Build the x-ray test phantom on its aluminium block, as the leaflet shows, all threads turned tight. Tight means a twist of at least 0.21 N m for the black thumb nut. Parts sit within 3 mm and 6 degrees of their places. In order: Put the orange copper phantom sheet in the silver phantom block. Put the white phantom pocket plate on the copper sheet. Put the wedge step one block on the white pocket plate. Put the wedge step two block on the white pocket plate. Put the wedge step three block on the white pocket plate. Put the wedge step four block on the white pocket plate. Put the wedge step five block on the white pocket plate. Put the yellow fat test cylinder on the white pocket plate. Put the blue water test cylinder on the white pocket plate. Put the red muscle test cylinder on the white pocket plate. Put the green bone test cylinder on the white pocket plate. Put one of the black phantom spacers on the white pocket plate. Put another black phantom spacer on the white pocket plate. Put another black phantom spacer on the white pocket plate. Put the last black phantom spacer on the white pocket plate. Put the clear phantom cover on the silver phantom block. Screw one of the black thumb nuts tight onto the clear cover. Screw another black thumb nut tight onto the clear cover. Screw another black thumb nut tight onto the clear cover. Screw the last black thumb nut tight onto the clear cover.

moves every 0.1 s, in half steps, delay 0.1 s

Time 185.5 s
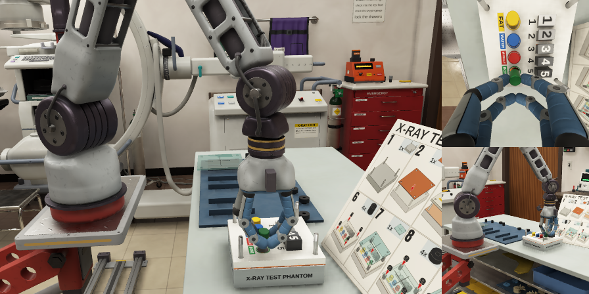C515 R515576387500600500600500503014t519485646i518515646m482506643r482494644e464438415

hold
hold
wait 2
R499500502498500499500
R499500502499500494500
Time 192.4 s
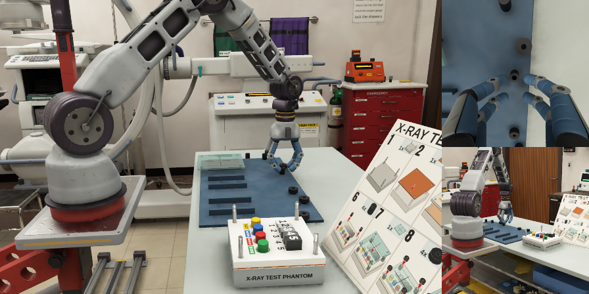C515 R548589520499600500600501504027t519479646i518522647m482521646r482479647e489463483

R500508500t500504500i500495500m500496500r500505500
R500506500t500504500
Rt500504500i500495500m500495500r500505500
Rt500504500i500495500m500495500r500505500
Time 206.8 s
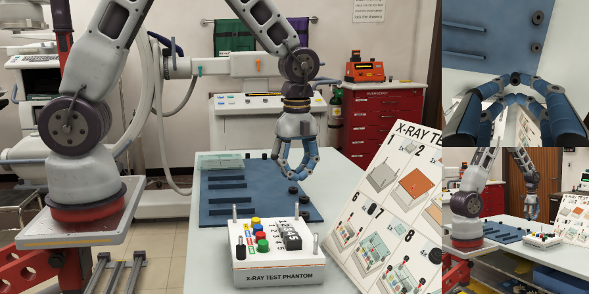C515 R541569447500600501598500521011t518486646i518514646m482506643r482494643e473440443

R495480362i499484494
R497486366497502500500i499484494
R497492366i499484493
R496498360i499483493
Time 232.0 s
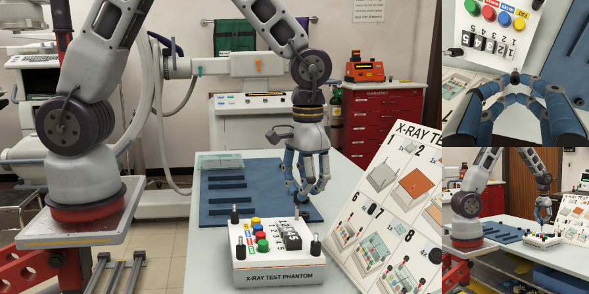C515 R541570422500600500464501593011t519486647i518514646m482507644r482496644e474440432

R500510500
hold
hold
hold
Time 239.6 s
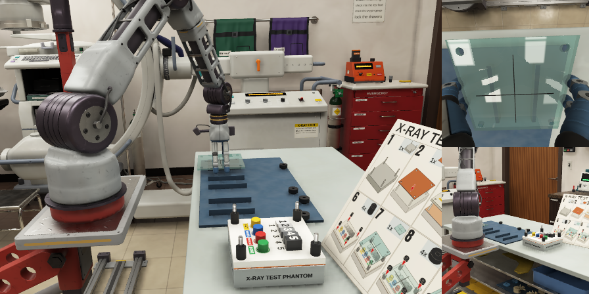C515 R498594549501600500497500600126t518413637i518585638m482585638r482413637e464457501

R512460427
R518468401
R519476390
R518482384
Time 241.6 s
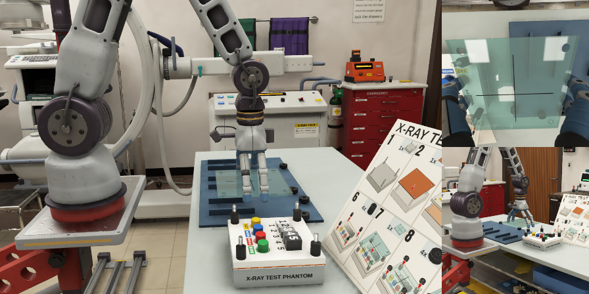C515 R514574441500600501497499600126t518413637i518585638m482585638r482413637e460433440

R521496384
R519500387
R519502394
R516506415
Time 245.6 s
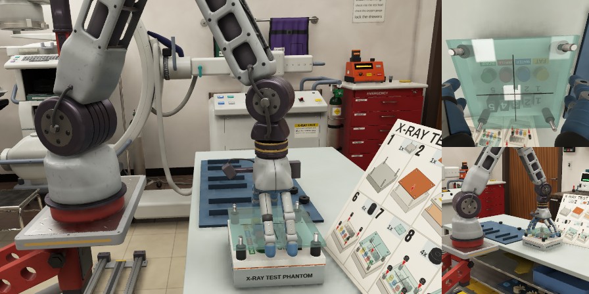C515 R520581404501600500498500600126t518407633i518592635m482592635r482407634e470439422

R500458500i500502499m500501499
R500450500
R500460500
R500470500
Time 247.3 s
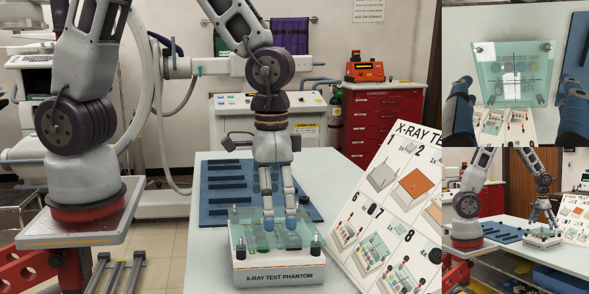C515 R520569404501600500498500600126t518423645i518579644m482579644r482421645e460435425

hold
Rm500499501
R502496504500498500500t500502500i500498500m500497500r500502500
R516484522500490500500t500505500i500494500m500493500r500506500
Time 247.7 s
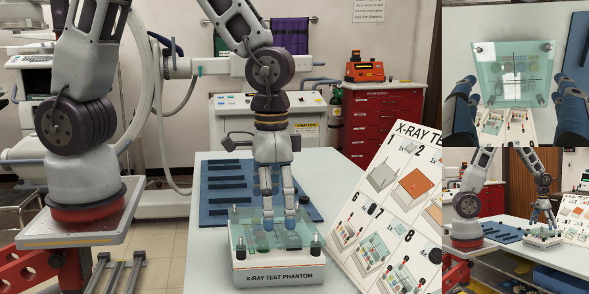C515 R520569404501600500498500600126t518426646i518574646m482574646r482426646e460435425

R534470548500482500500t500508500i500492500m500491500r500508500
R558466580500470500500t500510500i500490500m500490500r500510500
R574466605500462500500t500510500i500490500m500490500r500510500
R582470618499456502500t500508500i500490500m500490500r500510500
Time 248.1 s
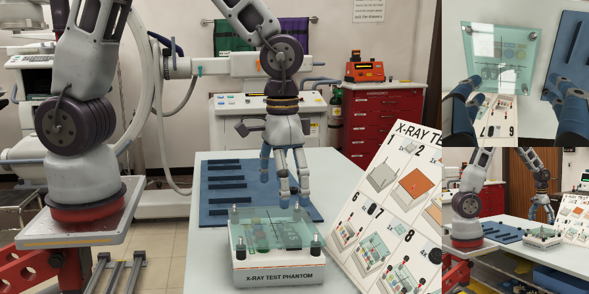C515 R529563416501600500482501598111t518436646i518563647m482562647r482437647e461434429

R581474620499456502500t500506500i500490500m500489500r500511500
R577484612502458501500t500505500i500489500m500489500r500511500
R567498597502464501500t500506500i500489500m500489500r500511500
R544524565503476500500t500507500i500489500m500489500r500511500
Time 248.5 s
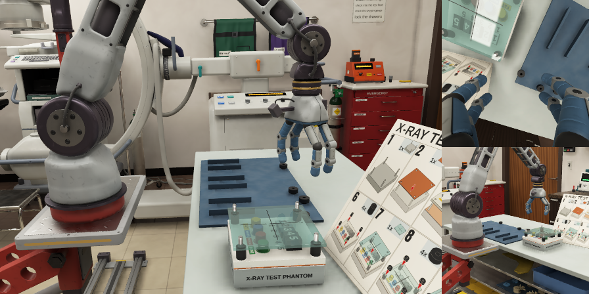C515 R545558439500600499454501589089t518445647i518551647m482549647r482450647e469437439

R524552535501488498500t500508500i500488500m500489500r500511500
R510580510501496498500t500508500i500488500m500488500r500512500
R505598504t500509500i500488500m500488500r500512500
R500590497t500509500i500489500m500489500r500512500
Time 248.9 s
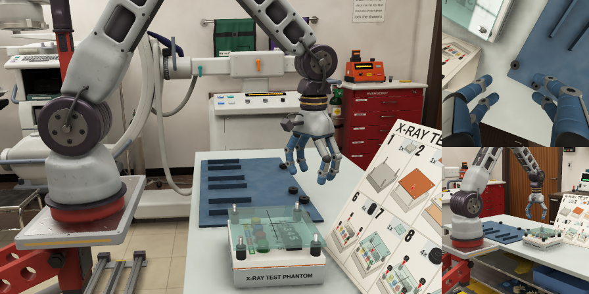C515 R550571446500600500446500584065t518455647i518537647m482536647r482463647e478443443

R498566499t500509500i500495500m500495500r500505500
R500534500t500509500i500495500m500496500r500505500
R500514500t500510500
Rt500503500i500494499m500495499r500506499
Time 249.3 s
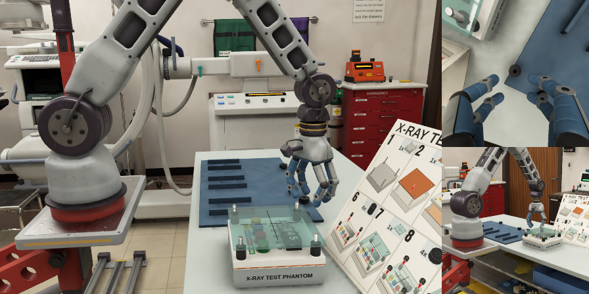C515 R550582446500600500446500584046t518467647i518528647m482528647r482472647e487449443

Rt500510497i500483495m500483495r500517495
Rt500502500i500500499m500500501r500499500
Rt500503500i500499500m500499500r500501500
Rt500499501i500508502m500508502r500492502
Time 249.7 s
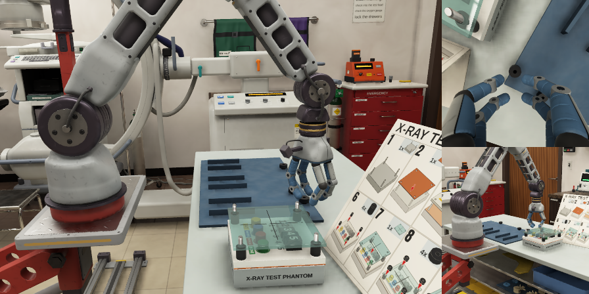C515 R550582446500600500446500584030t518474646i518520645m482520646r482480645e487449443

hold
Ri500504501r500496501
hold
R500504500
R500520500
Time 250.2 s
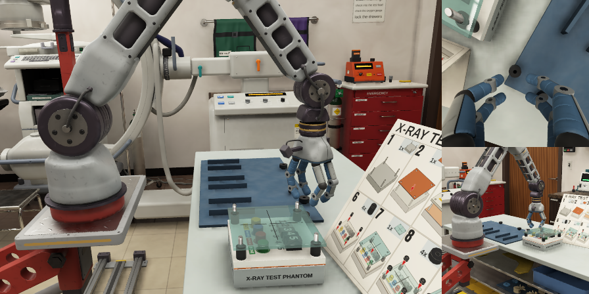C515 R550582446500600500446500584036t518474646i518526646m482526646r482474647e487449443

R498536499
R498542499
R498534499
R500526500
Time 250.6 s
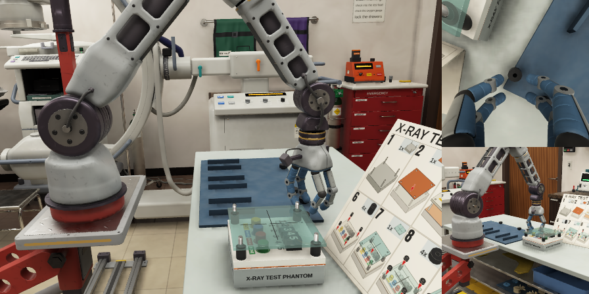C515 R550588446500600500446500584036t518474646i518526646m482526646r482474647e490451443

R499518502t500501500i500499500m500499500r500502500
R500510500t500504500i500495500m500495500r500505500
R500506500t500508500i500492500m500492500r500509500
Rt500510500i500489500m500489500r500511500
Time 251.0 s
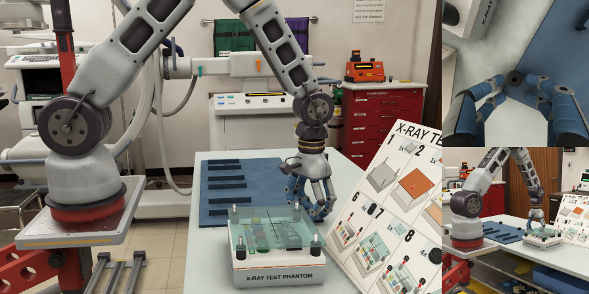C515 R549592446500600500446500584034t518475646i518525646m482525646r482476647e492454443

Rt500510500i500490500m500490500r500505500
Rt500498500i500501500m500495500r500505500
Rt500502499i500495498m500498499r500503499
R498496499t500507497i500488496m500494497r500509497
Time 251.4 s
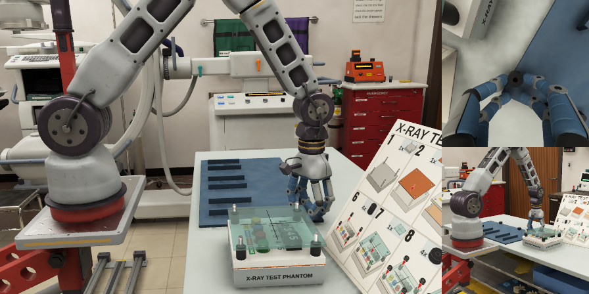C515 R549592446500600500446500584023t518481647i518520648m482514647r482484647e492454443

R499468494t500513496i500483494m500488495r500514494
R498432489499498502500t500514495i500481493m500487494r500514494
R496394475500496500500t500514495m500491496
R493372462500494500500r500507497
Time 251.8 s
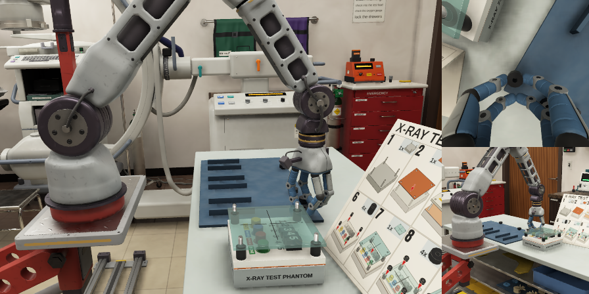C515 R549586445500600500446500584021t518481647i518519647m482507643r482494643e489450442

R492360454502492501500
R493362452500492503500
R492362450499492502500
R491366451500492500500
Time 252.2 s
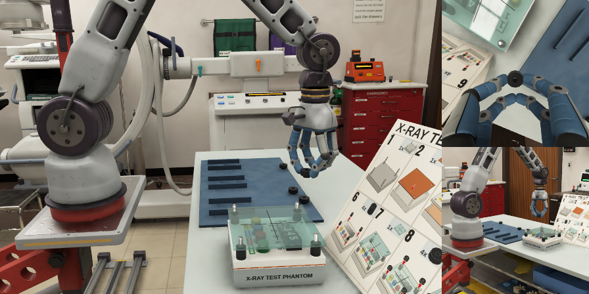C515 R548559436500600500442500581021t518482647i518519647m482507643r482495643e472439438

R491382451500492500500
R492406454499494502500
R491446451499494502500
R490488446500492500500
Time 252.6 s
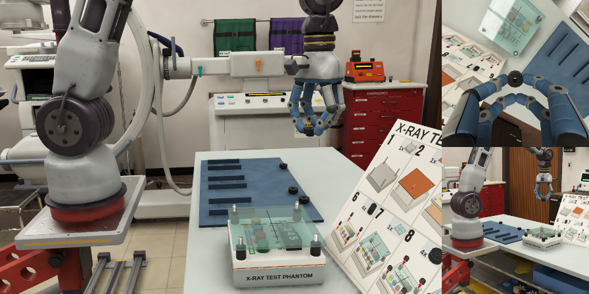C515 R546534426500600500438500578021t518482647i518519647m482507643r482495643e460433435

R490540433500490500500
R490582420499488502500
R488606412499486502500
R485608409500486500500
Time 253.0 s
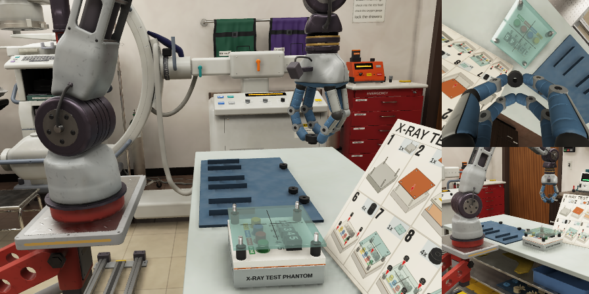C515 R544540413500600500433500574021t518482647i518519647m482507643r482495643e461434431

R486604415500486500500
R488596426498488499500
R491578448498492499500
R494556468498496499500
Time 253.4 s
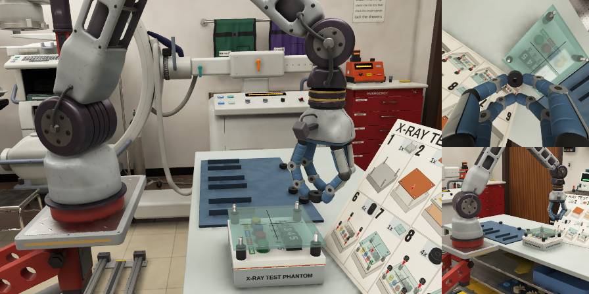C515 R541561395499600501426499567021t518482647i518519647m482507643r482495643e471440421

R499530484
R499512494
hold
hold
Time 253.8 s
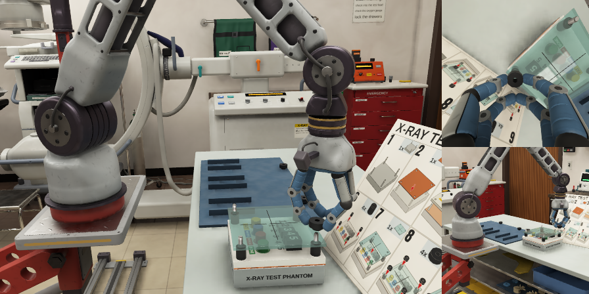C515 R540569391500600500424500565021t518482647i518519647m482507643r482495643e475443418

R500500500
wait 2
R500502500
R498504499
R498508499
R500510500
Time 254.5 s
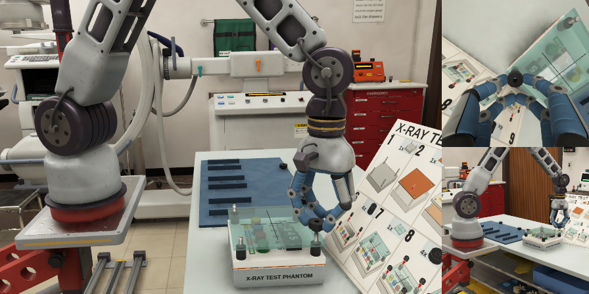C515 R540570391500600500425500566021t518482647i518519647m482507643r482495643e475443418

R500512500
R500512500
R500512500
R500510500
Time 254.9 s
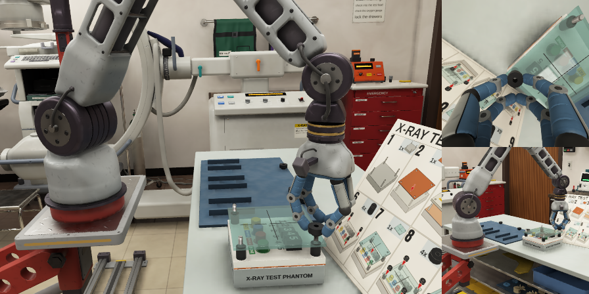C515 R540572391500600500425500566021t518482647i518519647m482507643r482495643e476444417

hold
hold
hold
R505500494501548498500
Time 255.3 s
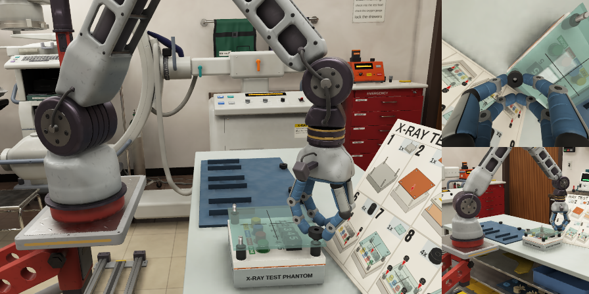C515 R540573391500600500424500566021t518482647i518518647m482507643r482495643e477445417

R508500486501598498500
R507500483502622501500
R503500482502624501500
R499500482502624501500
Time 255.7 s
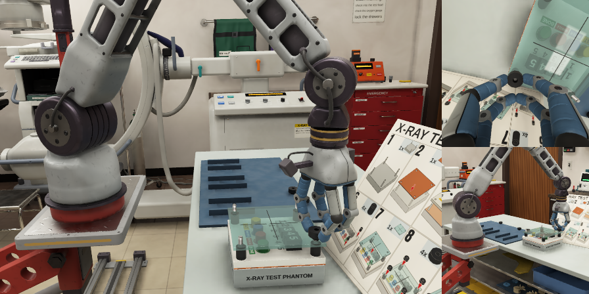C515 R541573389500600500469500595021t518482647i518518647m482507643r482495643e477445416

R494500481500624500500
R490500483500624503500
R486500485502624501500
R484500488502624501500
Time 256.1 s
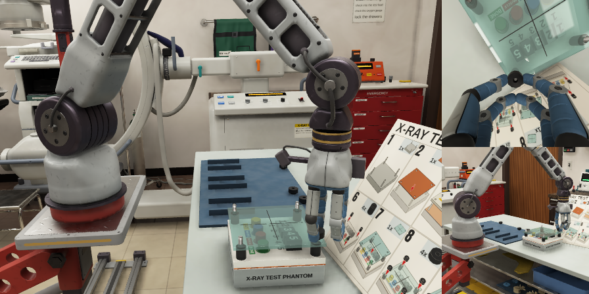C515 R541573385500600500553499585021t518482647i518519647m482507643r482495643e477446414

R482500491500624500500
R481500496502624501500
R478500499502624501500
R479500505502624501500
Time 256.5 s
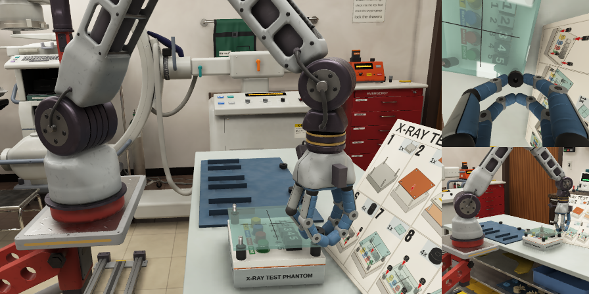C515 R537573383501600501599499513021t518482647i518519647m482507643r482495643e475445413

R481500509500624500500
R483500513500624500500
R486500515502624501500
R490500517502624501500
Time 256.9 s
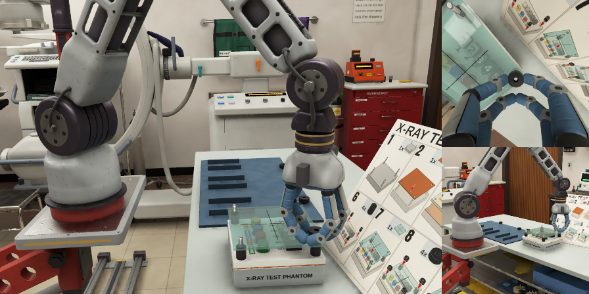C515 R534573385501600500573499432021t518483646i518519647m482507643r482495643e473443414

R494500518502624501500
R499500519502624501500
R503500520502624501500
R506500519500624500500
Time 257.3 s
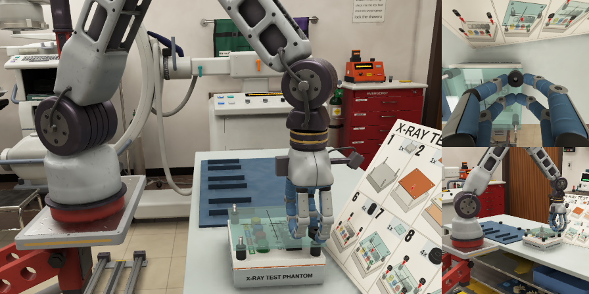C515 R532573388501600500494500400021t518483647i518519647m482507643r482495643e472442416

R510500517500624500500
R513500512502624501500
R516500509502624501500t500509497i499485495m500495498r500505498
R518500506500624500500t500503499i500495499m500498499r500502499
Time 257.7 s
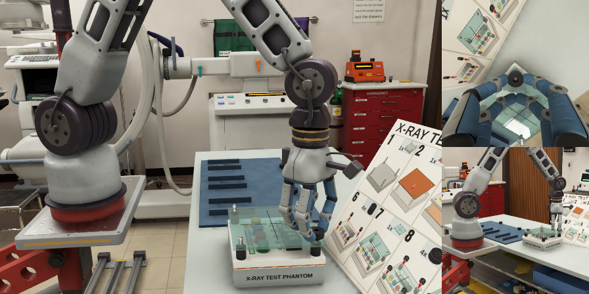C515 R534573391500600500420500440021t518482647i518519647m482507643r482495643e474442417

R518500503500618500500t500501500i500501500m500501500r500499500
R512500501501576498500t500500499i500501500
R504500501501532498500t500500499i500501500m500501500r500499500
R500500500500506500500t500499500i500501500m500501500r500499500
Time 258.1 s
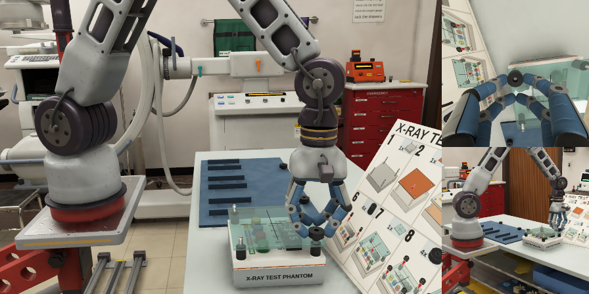C515 R538573392500600500401500511024t518481647i518521647m482508643r482493643e475444418

Rt500498500i500503500m500503500r500497500
Rt500494499i500506499m500510501r500490501
Rt500492499i500507499m500515502r500484502
Rt500495500i500504499m500513502r500485502
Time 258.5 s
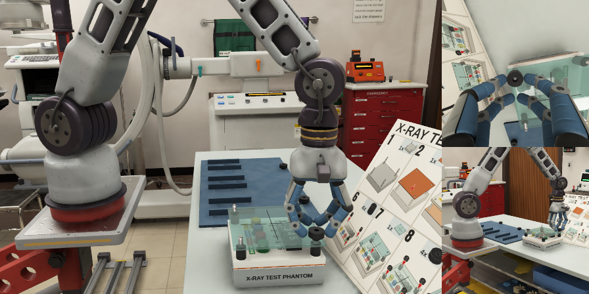C515 R538573392500600500401500514030t518478647i518523647m482512644r482490644e475444418

R496500499500474500500t500499501i500501500m500509502r500490502
R488500499500426500500
R484500495500388500500t500501500m500503501
R482502491500376500500r500499500
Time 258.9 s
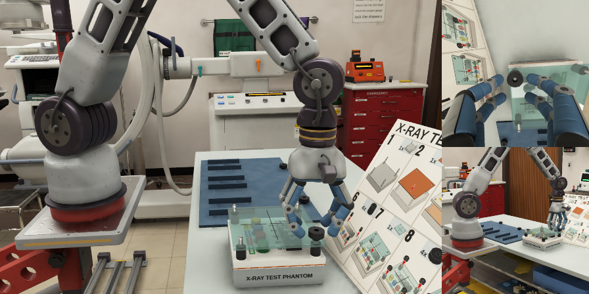C515 R537573392500600500400500491038t518473647i518527647m482525646r482475646e475443417

R483502490500374500500r500499500
R485500486500374500500
R489500484500374500500
R494500481500374500500
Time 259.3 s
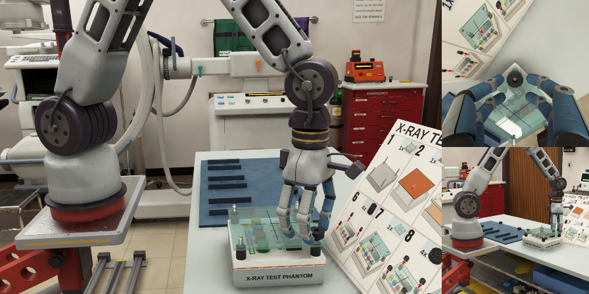C515 R533574390500600500444500417037t518474647i518527647m482526647r482474646e473442417

R499500482498374499500
R503500480498374499500
R506500482500374500500
R512500484500374500500
